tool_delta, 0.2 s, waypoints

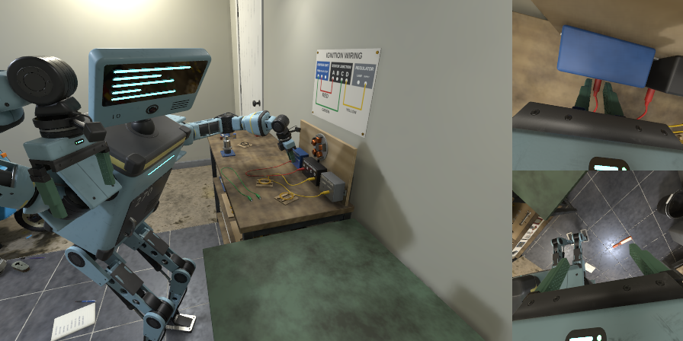R -332 243 416, 0 100 0, -20 0 -98, 110. L 182 512 1206, 33 94 9, 27 0 -96, 22. Base. Camera 575, -1 43 90, 100 1 0

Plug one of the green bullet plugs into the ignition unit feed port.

R500500500 L495507477499500500500 B500500500
